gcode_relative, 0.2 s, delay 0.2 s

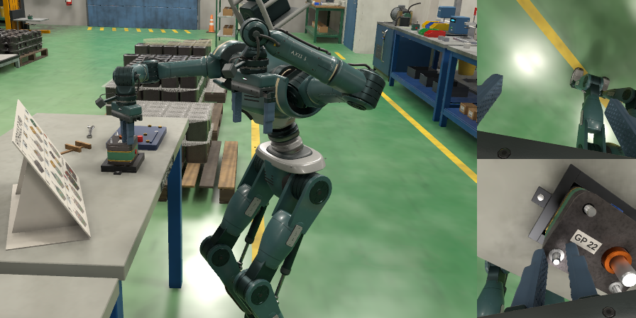R 479 -135 104, 0 0 -100, 26 -97 0, 21. L 351 438 294, 0 1 -100, 12 -99 -1, 110. Base. Camera 970 1476 623, -46 -82 -33, -88 48 3

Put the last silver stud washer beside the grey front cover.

T1 G91 G1 X-7.1 Y-9.5 Z25.0 A-0.2 B-0.2 C1.7 S21.2
